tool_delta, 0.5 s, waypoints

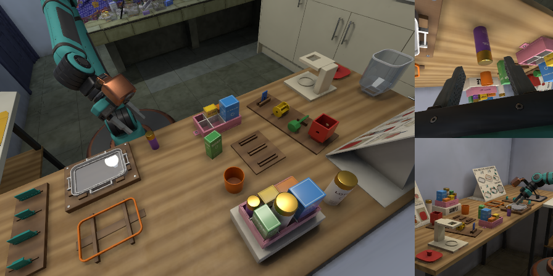R -287 454 475, 60 75 -28, 42 0 91, 59. Camera 1361, -7 76 65, 100 10 0

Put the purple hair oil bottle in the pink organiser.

R489500556500500500500
